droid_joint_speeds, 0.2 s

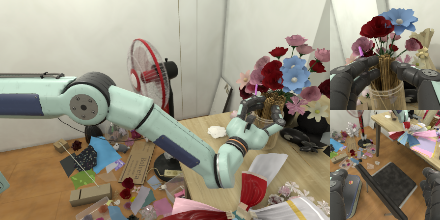R joints 3 24 1 115 25 56 -50, 528 -74 1031, 3 75 -66, 100 2 7, 152, tips 0 -92 177, 15 90 178, -15 90 178. L joints 30 75 -8 47 73 -88 70, 702 834 943, 15 97 17, 99 -14 -10, 21, tips 0 22 176, 15 -21 178, -15 -20 178. Torso joints 510. Camera 786 193 1346, -50 66 -56, 83 56 -8

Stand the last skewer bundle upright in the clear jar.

[0.00, 0.00, 0.00, 0.00, 0.00, 0.00, 0.00, 0.00, 0.000, 0.000, 0.000, 0.000, 0.000, 0.000, 0.000, 0.000, 0.000, 0.03, -0.27, -0.03, 0.48, -0.25, 0.30, 0.19, 0.96, 0.000, 0.000, 0.000, 0.000, 0.000, 0.000, 0.000, 0.000, 0.000, 0.000]
